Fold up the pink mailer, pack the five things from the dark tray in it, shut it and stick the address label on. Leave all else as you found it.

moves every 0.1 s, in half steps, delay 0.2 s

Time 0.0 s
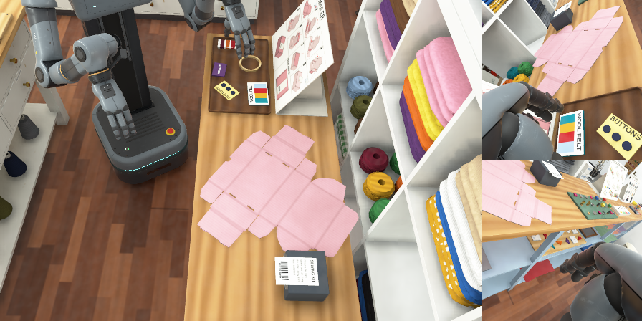C556 R422751452500600499548499412096t517487622i529606624m506607625r482607621e352762509 L507750539500600500451500587096t517513622i529394623m506393625r482393621e470773604

hold
R500496500 L500496500
R500484500e500484500 L500484500e500484500
R500470500e499468502 L500470500e499468502
R499458502e500458500 L499458502e500458500
R499450502e504456495 L499450502e505456494
R500448500e504456495 L500450500e506456492
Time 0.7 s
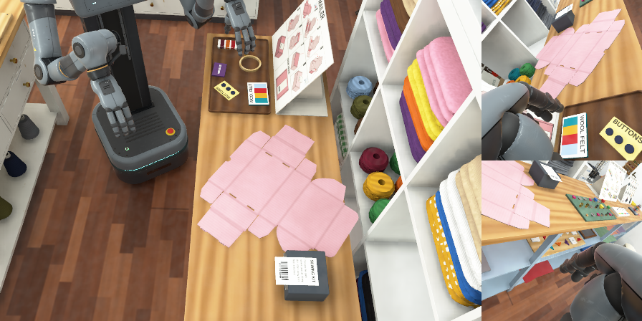C556 R422746452500600499548499413096t517487622i529606624m506607625r482607621e353759508 L508745539500600500451500587096t517513622i529394623m506393625r482393621e471769604

R501456498e501458498 L500458500e503460497
R500462500e500460500 L500460500e500460500
R499462502e499460502 L500460500e499460502
R499460502e499460502 L500460500e500460500
R500458500e500460500 L500458500e500460500
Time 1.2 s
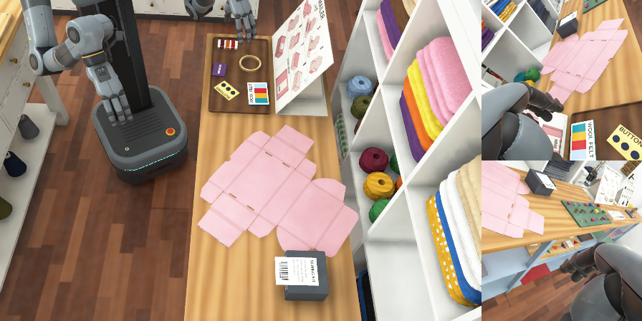C556 R422733452500600499548499412096t517487622i529606624m506607625r482607621e353747508 L507733539499600500451500587096t517513622i529394623m506393625r482393621e472758603

R500460500e500460500 L500460500e500460500
R500462500e500460500 L500462500e499460502
R500466500e497462503 L500466500e495462506
R500476500e495468506 L500476500e491468511
hold
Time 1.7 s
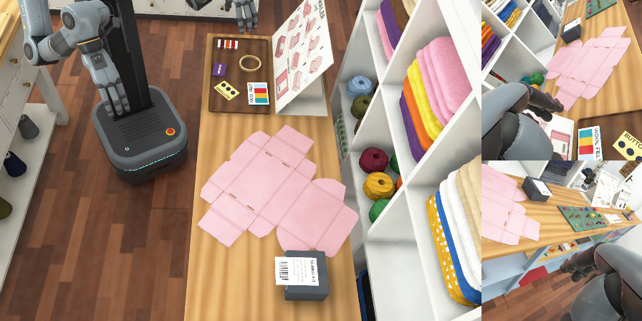C556 R422722452500600499548499412096t517487622i529606624m506607625r482607621e353736508 L507722539500600500451500587096t517513622i529394623m506393625r482393621e471747603

hold
hold
hold
hold
B500500499
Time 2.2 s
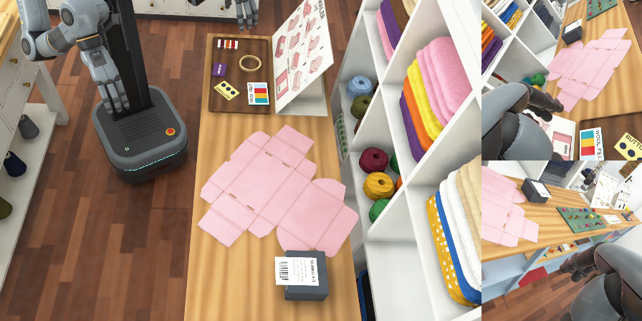C556 R422720452500600499548499413096t517487622i529606623m506607625r482607621e352732509 L507720539499600500451500587096t517513622i529394623m506393625r482393621e470743604

B500500493
B500500481
R498500499 B500500466
L497498497 B500500453
R494500498 L495498496 B500500444
B500500437
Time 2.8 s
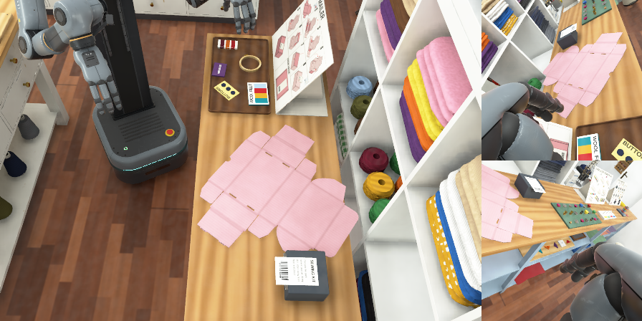C556 R415720450500600499544499410096t517487622i529606623m506607625r482607621e348732510 L505720533499600500455500589096t517513622i529394623m506393625r482393621e471743600

R497500500 B500500431
L500500500 B500500426
B500500424
B500500423
B500500427
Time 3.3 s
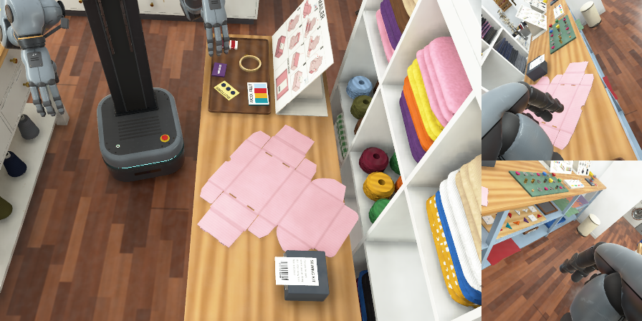C556 R378720448500600499521499402096t517487622i529606623m506607625r482607621e328732522 L486720506499600500478500598096t517513622i529394623m506393625r482393621e469742580

B500500433
B500500440
B500500448
L502500501 B500500459
L502500501 B500500472
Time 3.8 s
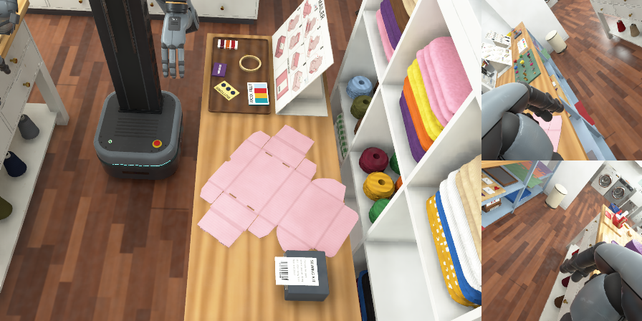C556 R342721455500600499497499400096t517487622i529606623m506607625r482607621e310732541 L460720485500600500502500600096t517513622i529394623m506393625r482393621e462742558

R503498500 L503500503 B500500485
R506498499 B501500496
L504500501 B505500501
B512500501
B519500501
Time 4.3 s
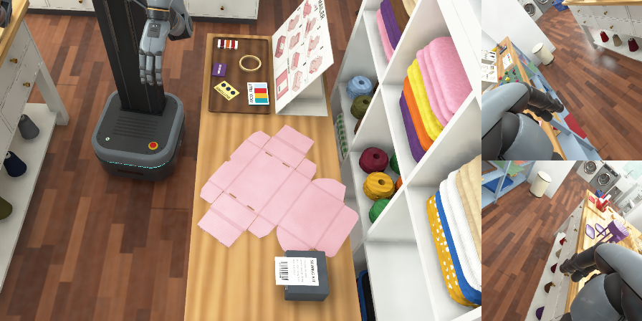C556 R326720461500600499485499401096t517487622i529606623m506607625r482607621e306732548 L447720477500600500514500599096t517513622i529394623m506393625r482393621e458742552

B525500500
B531500500
B538500500
B544500500
B548500500
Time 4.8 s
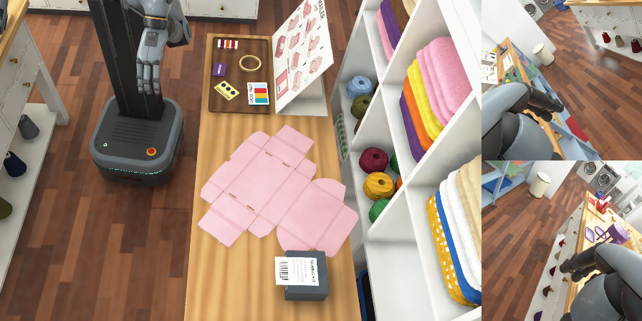C556 R324720450500600499485499401096t517487622i529606623m506607625r482607621e304732537 L446720467500600500514500599096t517513622i529394623m506393625r482393621e456743541

B552500500
B557500500
B561500500
B565500500
B568500500
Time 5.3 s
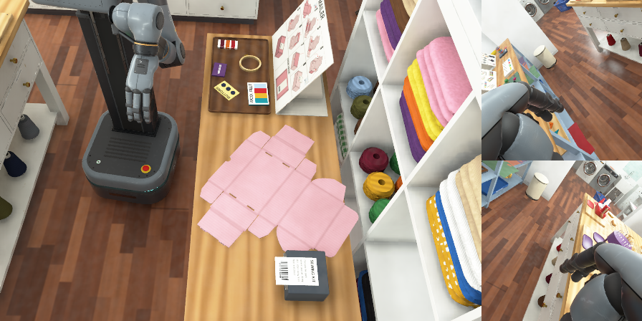C556 R321720423500600499485499401096t517487622i529606623m506607625r482607621e300732510 L442720440500600500514500599096t517513622i529394623m506393625r482393621e452742514

B570500500
B571500500
B572500500
B572500500
B572500500
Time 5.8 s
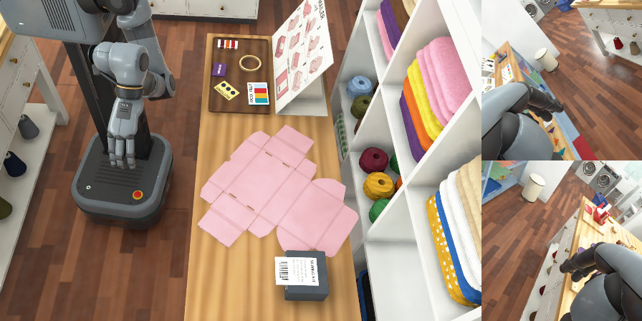C556 R316720385500600500485499401096t517487622i529606623m506607625r482607621e295732473 L437720402500600500514500599096t517513622i529394623m506393625r482393621e447742477

B572500500
B570500500
B567500500
B565500500
B562500500
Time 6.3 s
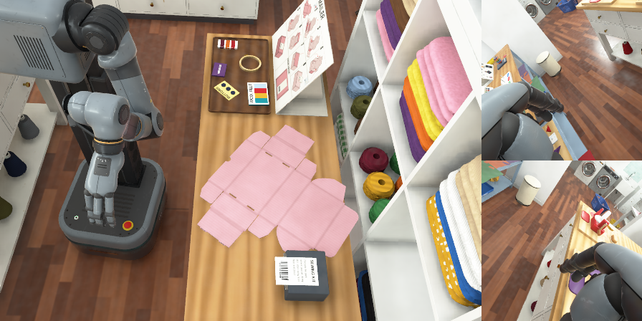C556 R310720346500600500485499401096t517487622i529606623m506607625r482607621e290732434 L431720364500600500514500599096t517513622i529394623m506393625r482393621e442742438

B557500500
B553500500
B548500500
B543500500
B538500500
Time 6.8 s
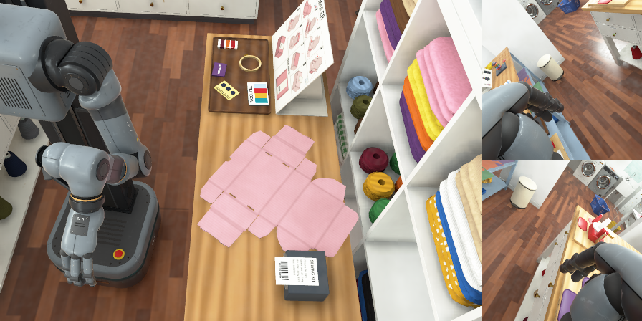C556 R305720314500600500485500401096t517487622i529606623m506607625r482607621e285732401 L427720331500600500514500599096t517513622i529394623m506393625r482393621e437742405

B532500500
B525500500
B519500500
B513500500
hold
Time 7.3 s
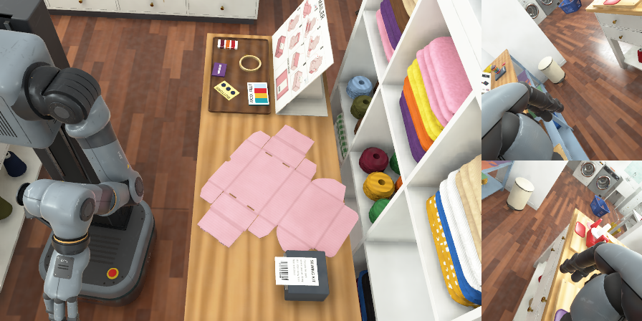C556 R303721294500600500485500401096t517487622i529606623m506607625r482607621e282732382 L424720311500600501514500599096t517513622i529394623m506393625r482393621e434742386

B501500502
B500500509
B500500518
B500500528
R504502498 B500500535
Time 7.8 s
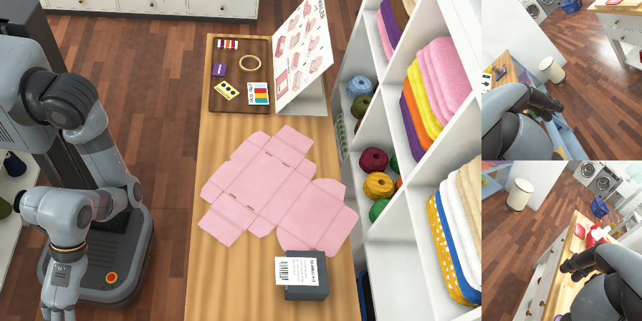C556 R303720291500600499486499401096t517487622i529606623m506607625r482607621e282732378 L424719309500600500513500599096t517513622i529394623m506393625r482393621e434742383

R504500498 L504500501 B500500543
B500500550
R502498501 B500500556
B500500562
B500500567
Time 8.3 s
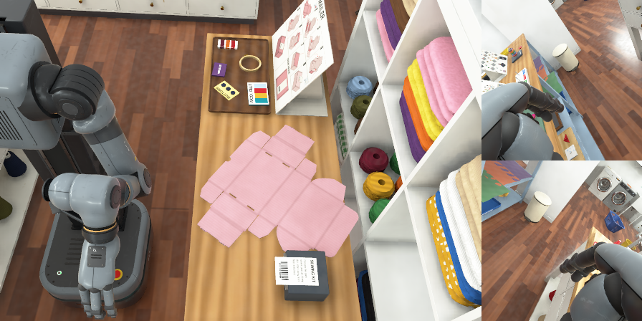C556 R323720284500600499500499400096t517487622i529606623m506607625r482607621e290732367 L441720319500600500499500600096t517513622i529394623m506393625r482393621e440742394

B500500572
R502500501 B500500575
L500500503 B500500579
R502498501 B500500581
Le494502495 B500500583
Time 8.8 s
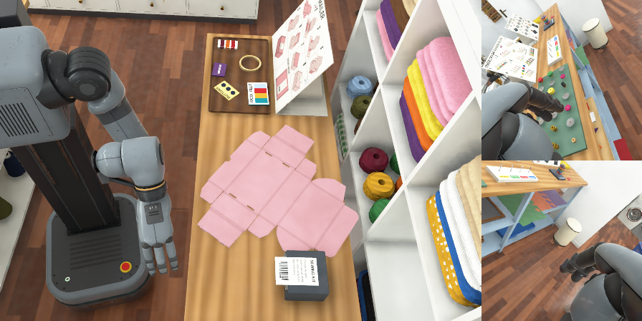C556 R362720278500600499526499403096t517487622i529606623m506607625r482607621e308732350 L466720342500600500473500596096t517513622i529394623m506393625r482393621e446742414

B500500583
B500500582
B500500582
B500500579
B500500575
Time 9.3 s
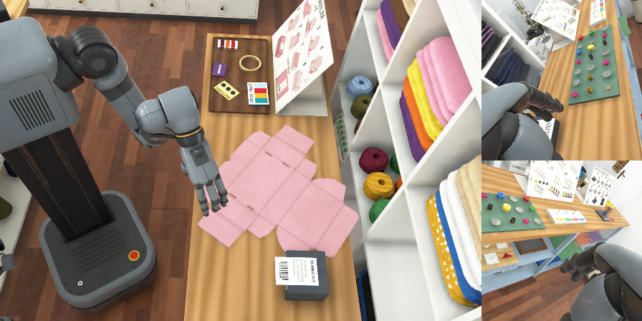C556 R408720285500600499554500416096t517487622i529606623m506607625r482607621e335732337 L487720378499600500445500584096t517513622i529394623m506393625r482393621e445743440

B500500571
B500500567
B500500562
B500500556
R498500499 B500500549
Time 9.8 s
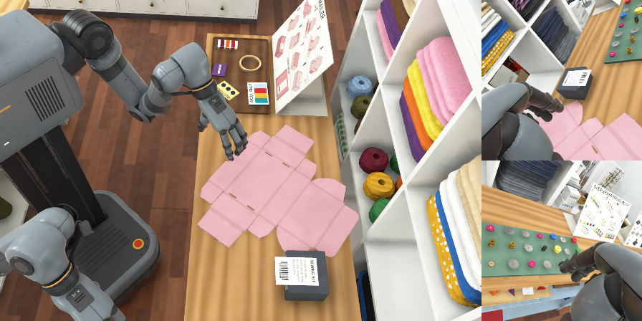C556 R445720303500600499575499434096t517487622i529606623m506607625r482607621e361732333 L496720415499600500424500565096t517513622i529394623m506393625r482393621e439743462

B500500541
L500498497 B500500534
R497500497 B500500525
L500500497 B500500517
R497500497 Le499498507 B500500509
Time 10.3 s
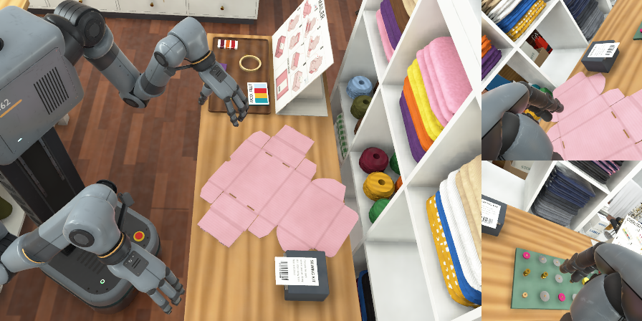C556 R466720320500600499586499449096t517487622i529606623m506607625r482607621e378732334 L496720438500600500414500551096t517513622i529394623m506393625r482393621e431743475

hold
hold
hold
R517522529502502501500 L534522509502502501500 B500500500
R535542559503504505500 L567542519503504505500
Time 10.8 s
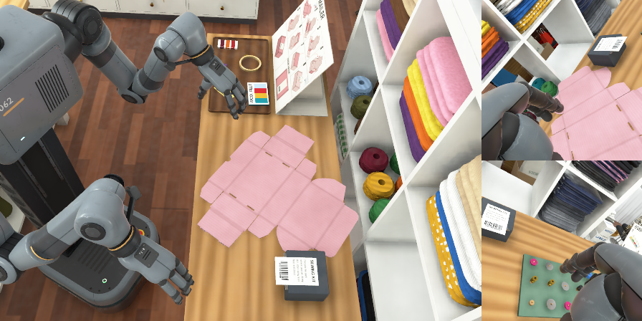C556 R469720323500600499587499452096t517487622i529606623m506607625r482607621e381732334 L496720443500600500412500548096t517513622i529394623m506393625r482393621e430742478

R543550574504504508500 L581552524505504507500
R544550572503504505500 L581554524503504505500
R541552570503504505500 L579552523502506504500
R537550569503504505500e521492509 L576548521503506503500
R537550569505504504500e522484489 L576548521505504504500
